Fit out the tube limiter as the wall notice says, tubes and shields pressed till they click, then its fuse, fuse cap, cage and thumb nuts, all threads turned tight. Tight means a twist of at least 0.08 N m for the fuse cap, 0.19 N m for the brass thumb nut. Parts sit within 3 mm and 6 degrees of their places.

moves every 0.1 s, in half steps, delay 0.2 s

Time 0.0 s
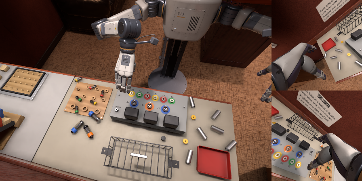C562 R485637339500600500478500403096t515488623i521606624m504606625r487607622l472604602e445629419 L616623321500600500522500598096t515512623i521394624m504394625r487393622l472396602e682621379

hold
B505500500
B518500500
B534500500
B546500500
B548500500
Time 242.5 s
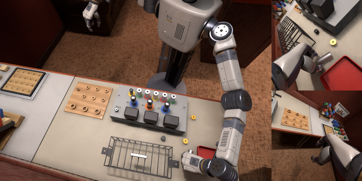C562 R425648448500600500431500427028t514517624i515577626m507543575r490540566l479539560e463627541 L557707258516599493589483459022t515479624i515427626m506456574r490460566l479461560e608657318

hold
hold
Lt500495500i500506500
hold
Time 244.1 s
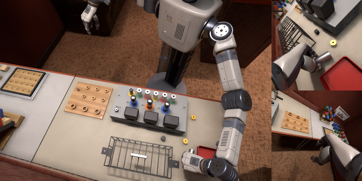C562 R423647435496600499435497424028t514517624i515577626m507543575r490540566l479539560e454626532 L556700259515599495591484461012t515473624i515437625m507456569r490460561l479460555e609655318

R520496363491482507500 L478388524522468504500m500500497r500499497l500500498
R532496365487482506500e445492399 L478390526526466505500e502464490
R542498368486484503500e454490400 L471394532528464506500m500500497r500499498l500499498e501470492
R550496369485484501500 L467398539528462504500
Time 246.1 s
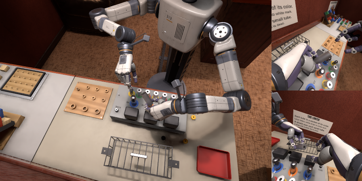C562 R491639333528585455467465412028t514517624i515577626m507543575r490540566l479539560e438630442 L505654319464570562578487561012t515473624i515437625m507455563r490457556l478458551e611661321

R504500495498500499500 L494498504502498501500
L500500500
hold
hold
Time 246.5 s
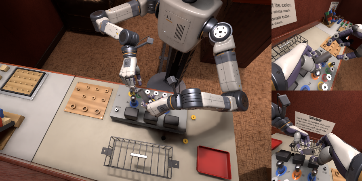C562 R494641332529584455467464413028t514517624i515577626m507543575r490540566l479539560e439631440 L503654321463569562577486562012t515473624i515437625m507455563r490457556l478458551e610662321

hold
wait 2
R510522489497500497500t501505501i500494500
R522542480494500493500
R527550474494500493500i500494500
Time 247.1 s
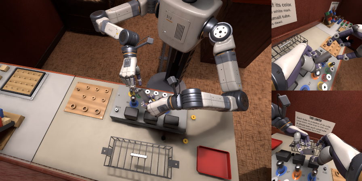C562 R494641332529584454467464413027t514518624i515577626m507543575r490540566l479539560e439632439 L504654321462569562577486562012t515473624i515437625m507455563r490457556l478458551e610662321

R523536477t500505500i500494500
R514520486t500505500i500494500
R508508495t500506500i500493500
Rt500506500i501493500
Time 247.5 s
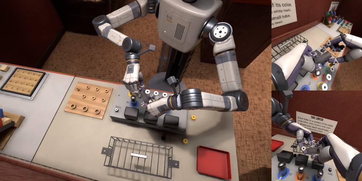C562 R498649327532582452466463414017t515524625i515568626m507543575r490540566l479539560e442639436 L504654321463569562577486562012t515473624i515437625m507455563r490457556l478458551e610662321

Rt500503499i500496499
Rt500507498i501493498m500500498r500500499l500500499
Rt501512496i502489496m500500497r500500497l501500497
Rt501513496i502488496m500500497
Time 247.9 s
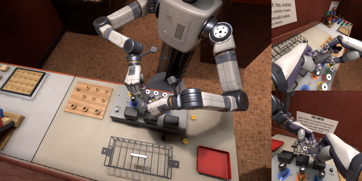C562 R499649327532582452466462414013t515526625i515565626m507543575r490540566l479539560e442639436 L504654321462569562577486562012t515473624i515436625m507455563r490457556l478458551e610662321

Rt501512497m500500497r500500497l501501497
Rm500500497r500500497l501501497
Rm500500497r500500497 Lt501494498i501505499
Rm500500497r500500497l500500498 Lt501500500i500501500
